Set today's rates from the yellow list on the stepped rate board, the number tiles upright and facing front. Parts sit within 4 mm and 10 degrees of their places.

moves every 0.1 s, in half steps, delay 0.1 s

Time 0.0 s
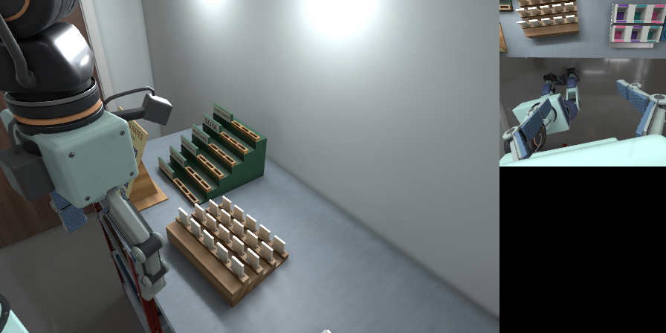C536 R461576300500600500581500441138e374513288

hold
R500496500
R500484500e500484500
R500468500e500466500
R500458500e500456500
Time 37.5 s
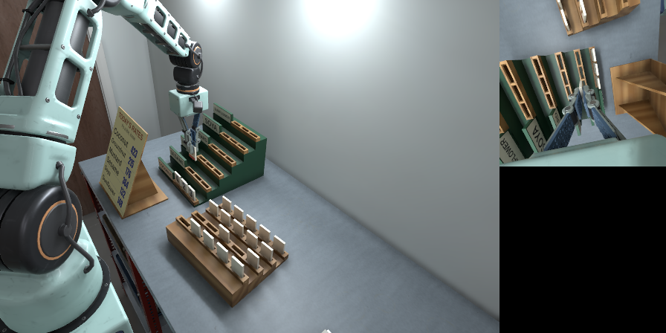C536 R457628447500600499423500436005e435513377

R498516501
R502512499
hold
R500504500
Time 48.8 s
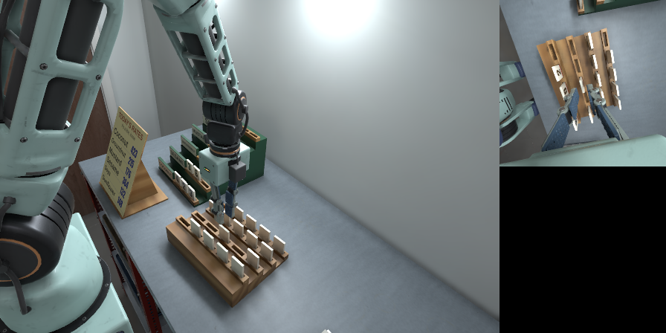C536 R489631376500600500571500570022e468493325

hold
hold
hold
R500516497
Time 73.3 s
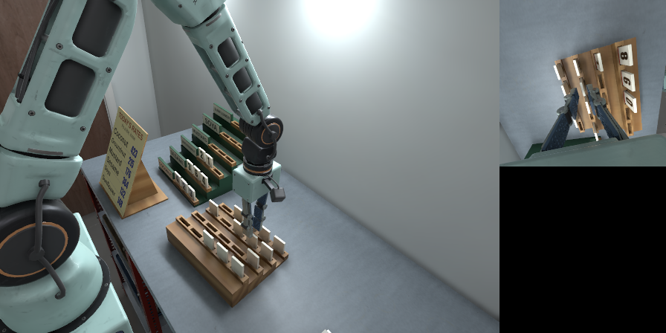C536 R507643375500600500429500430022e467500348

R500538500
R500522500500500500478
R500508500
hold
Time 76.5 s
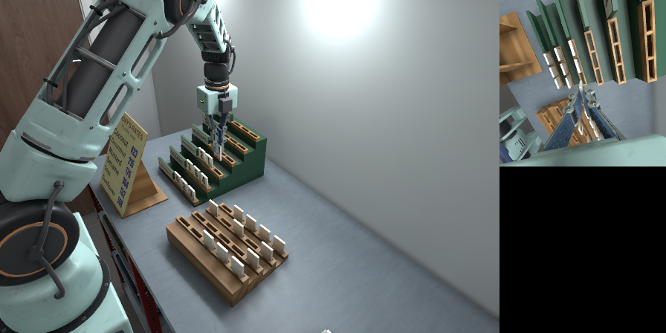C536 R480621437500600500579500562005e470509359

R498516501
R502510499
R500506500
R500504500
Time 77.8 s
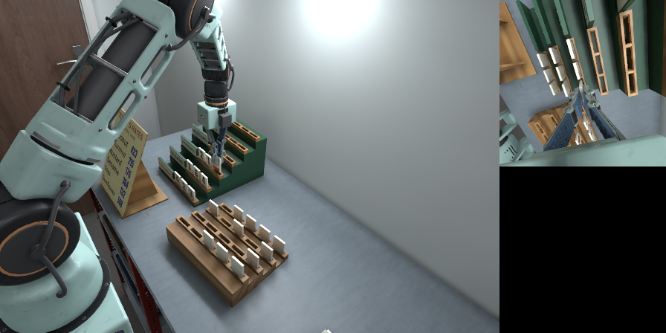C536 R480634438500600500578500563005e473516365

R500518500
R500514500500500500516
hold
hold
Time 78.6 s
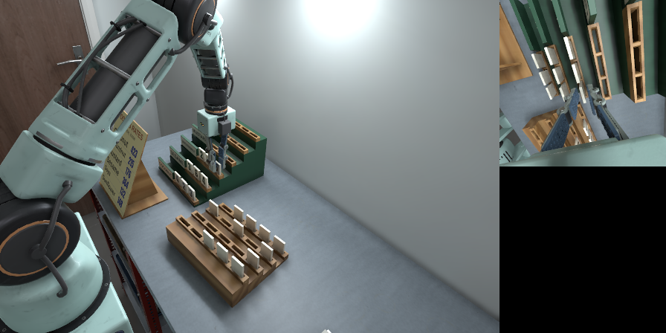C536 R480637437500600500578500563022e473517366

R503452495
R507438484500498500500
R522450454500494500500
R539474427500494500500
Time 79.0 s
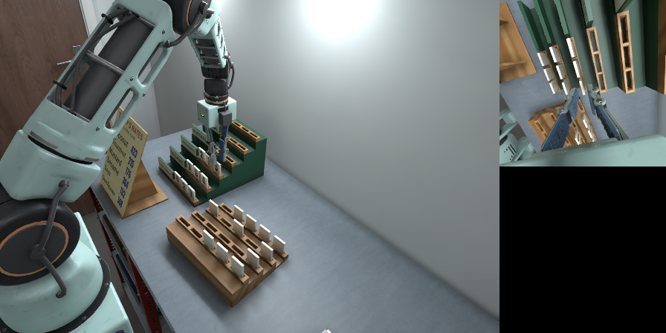C536 R481627435500600500577499564022e472510359

R547500415498494501500
R544518415498494501500
R541532417500494500500
R542538419500494500500
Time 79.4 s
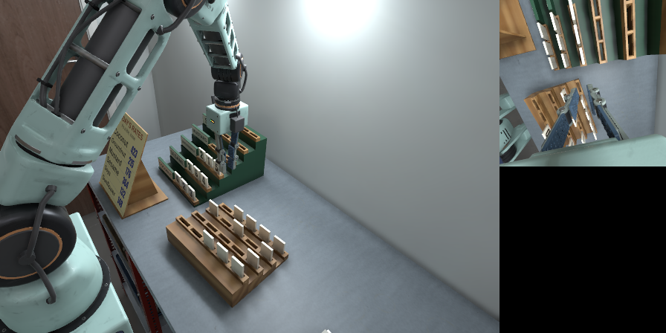C536 R491628417500600500574500567022e475504347

R537542431498494501500
R526544450498494501500
R514538470
R506526488
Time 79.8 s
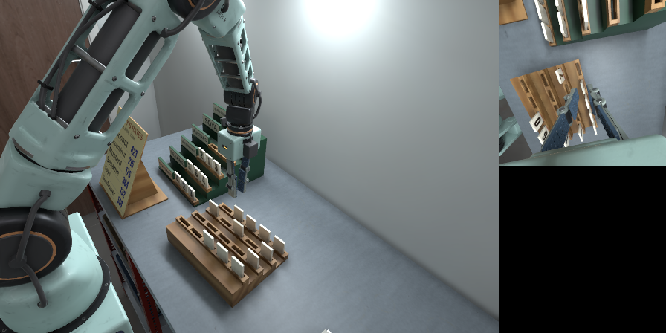C536 R498637403499600500571500570022e480506343

R500516497
R500510500
hold
hold
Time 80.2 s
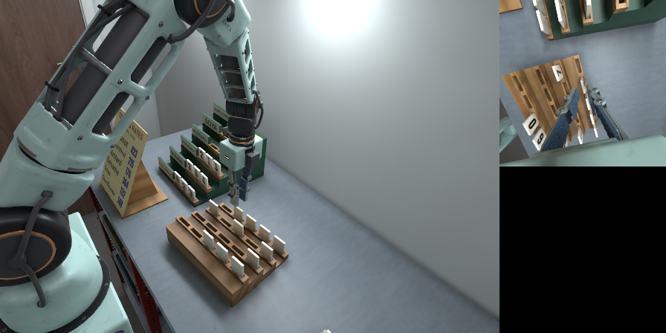C536 R498640402500600500571500570022e481507344

hold
hold
hold
hold
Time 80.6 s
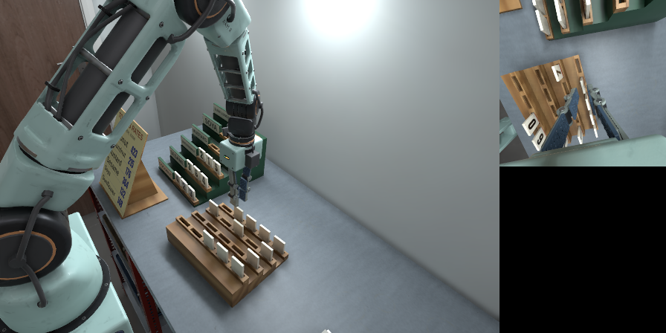C536 R498640402500600500571500570022e481507344

R500518500
R502536499
R502550499
R500550500
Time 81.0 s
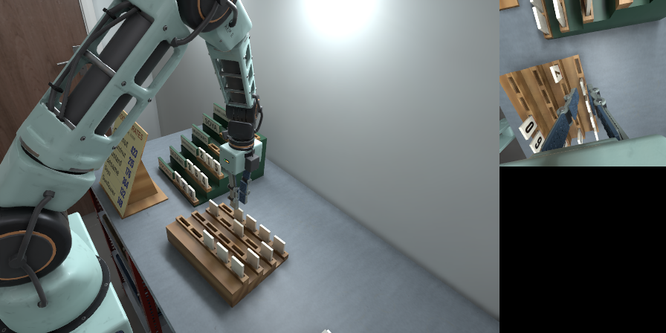C536 R498644402500600500571500570022e482509346

R500538500
R500522500502500499478
R500508500
R500502500
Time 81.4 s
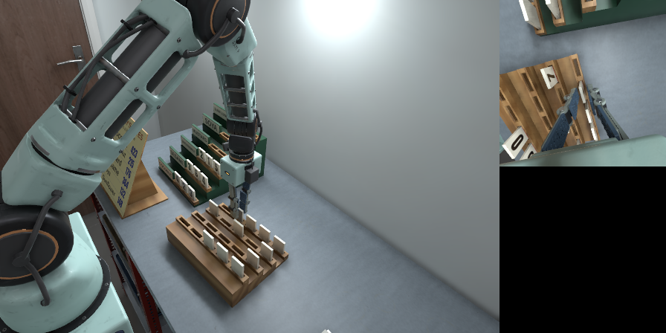C536 R498653402500600500571500570022e484513350

hold
hold
hold
R500498500
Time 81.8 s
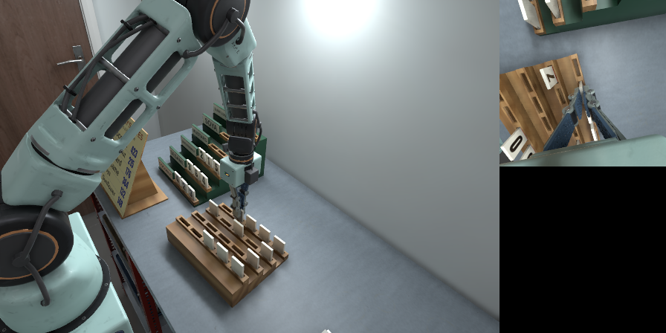C536 R498653402500600500571500570005e484513350

R500486500
R498470501500502500500
R494446515500516500500
R488430530498536501500
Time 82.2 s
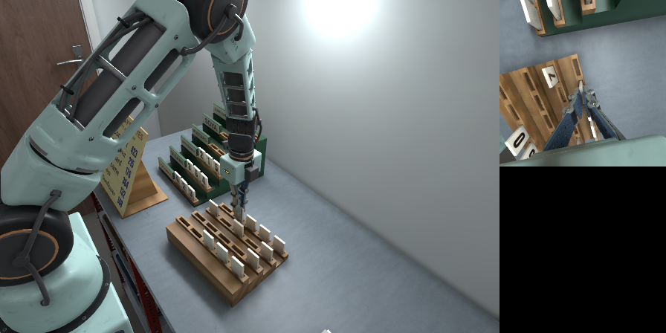C536 R498648402500600500572500569005e482510348

R484434544498562501500
R481448549498584501500
R481460549497592500500e462492526
R480464552499596498500
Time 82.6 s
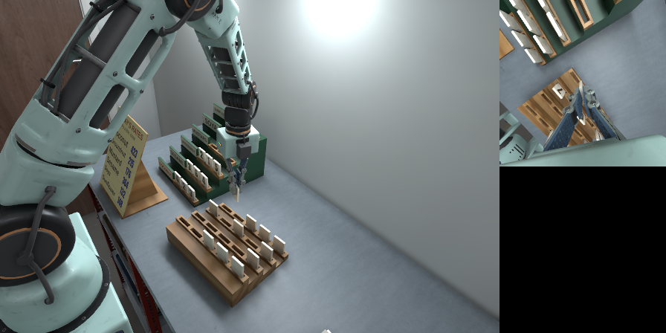C536 R495635412500600500597500524005e473506352

R482468551500594500500
R480468552500596500500
R480470552500596500500
R480474552500592500500
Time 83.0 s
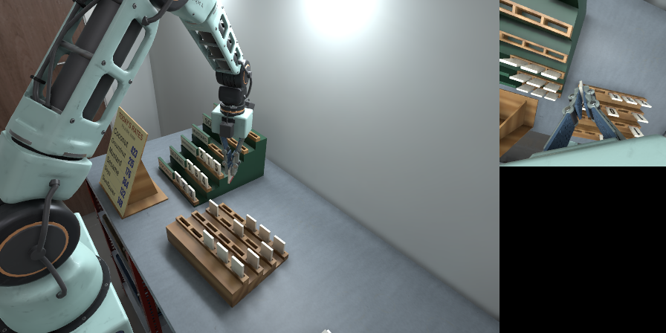C536 R490628423500600500589500454005e465506358

R480474552500594500500
R480476552499594498500
R480476555499596498500
R480476555500594500500
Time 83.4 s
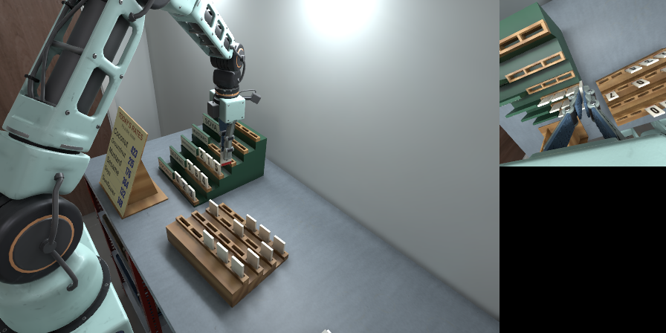C536 R486622435500600499538500407005e457508366

R480476555502596499500
R480478555500596497500
R479480556500594500500
R478482559500590500500
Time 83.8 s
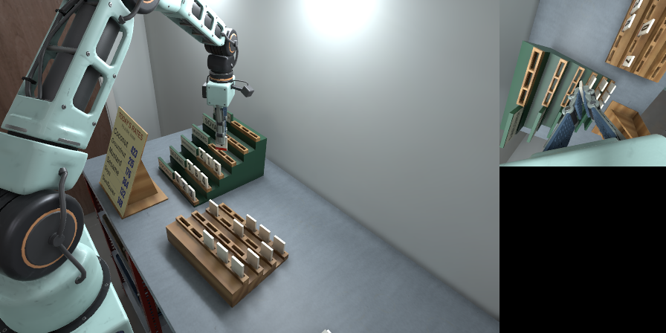C536 R481617447500600500467500406005e450513374

R476484566500578500500
R474490570500560500500
R481504549500536500500
R492518522
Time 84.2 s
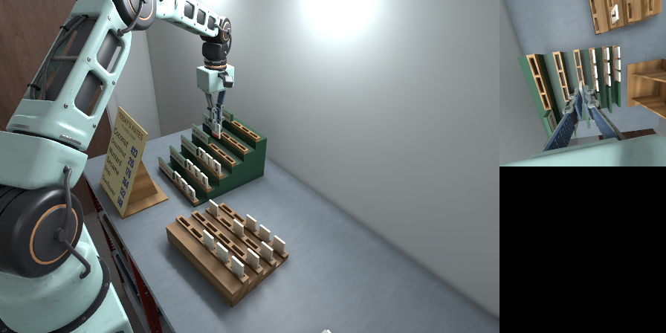C536 R476614461500600499424499435005e446523383

R501516504502502499500
R501510502
R500506500
hold
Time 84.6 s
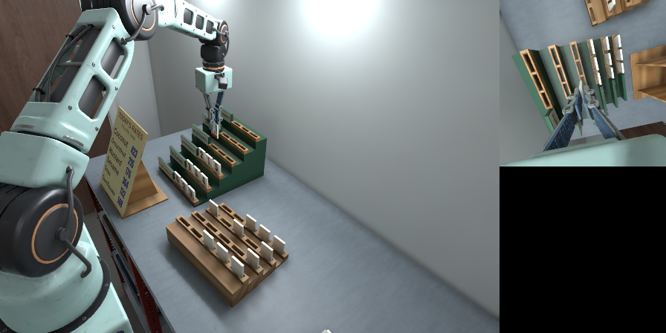C536 R476617463500600500422500437005e446524383

hold
R500500500
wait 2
R497510500
R493522498
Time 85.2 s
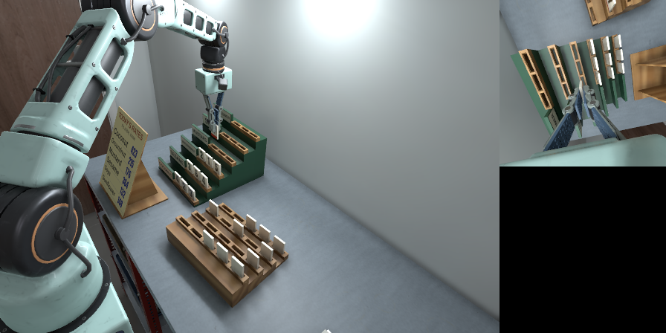C536 R476617463500600500422500437005e446524383

R494526499
R497522500
R500526500
R500534500
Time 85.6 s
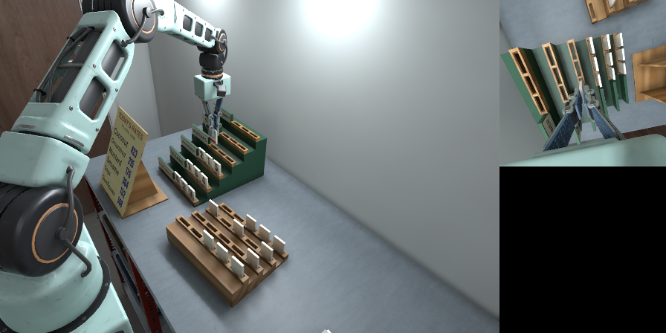C536 R475623463500600500422500437005e446526385

R500534500
R500526500
R500518500
R500514500500500500516
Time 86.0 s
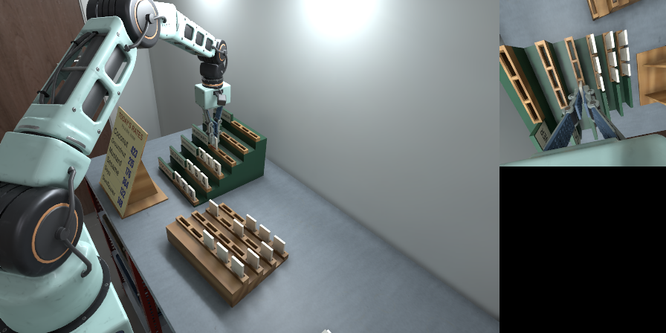C536 R475629463500600500422500437005e446528386

hold
hold
hold
R500498500
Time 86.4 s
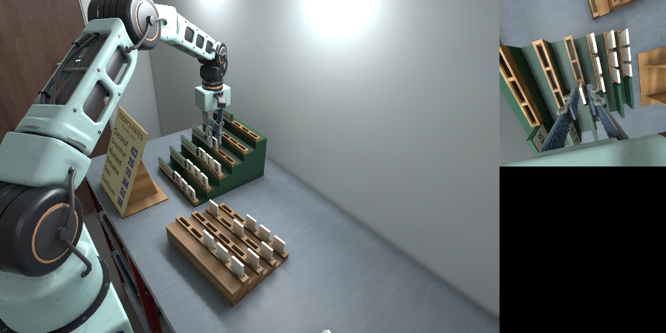C536 R475630463500600500422500437022e446529386

R500488500
R502474499
R501450494
R501432486500498500500
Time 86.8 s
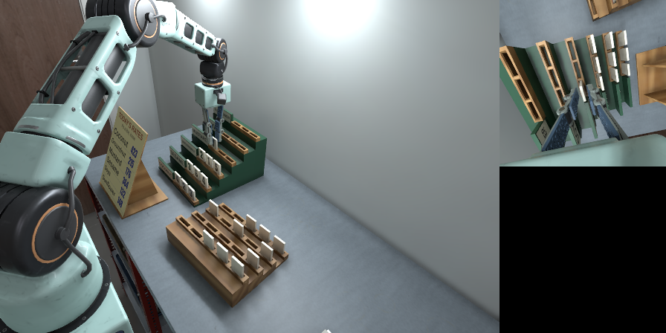C536 R475626462500600500422500437022e446527385

R505438455500496500500
R509456423500496500500
R509484407500496500500
R508504403498496501500
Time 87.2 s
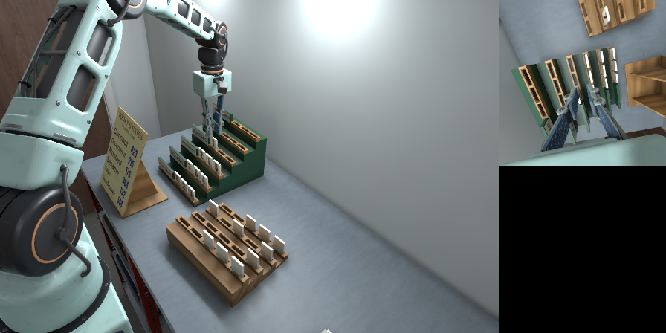C536 R476615450500600501424501435022e444515377

R510518402498496501500
R510524402498496501500
R510530404497496500500
R508536406497496500500
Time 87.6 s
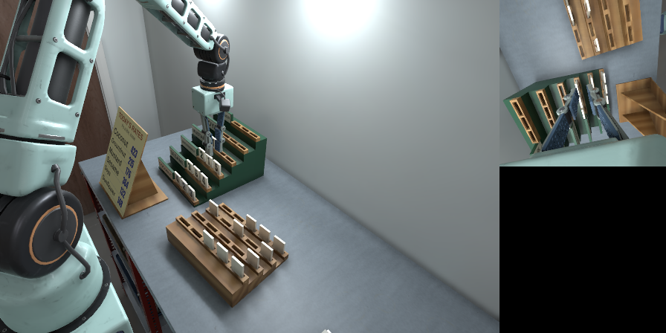C536 R478619429500600501426500433022e444503364

R509540407500496500500
R509542410500496500500
R508544421497496500500
R506544441497496500500
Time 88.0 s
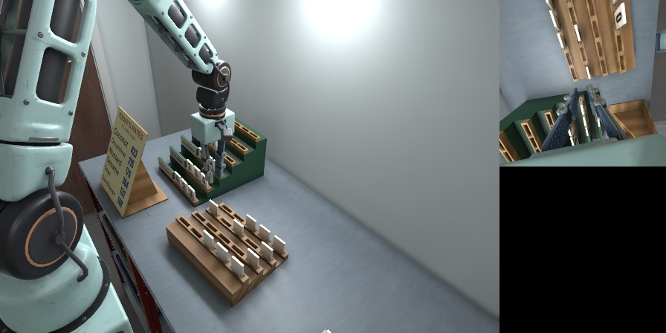C536 R480629407500600501428501430022e446497355

R504538463
R501528486
R500518497
R501510502
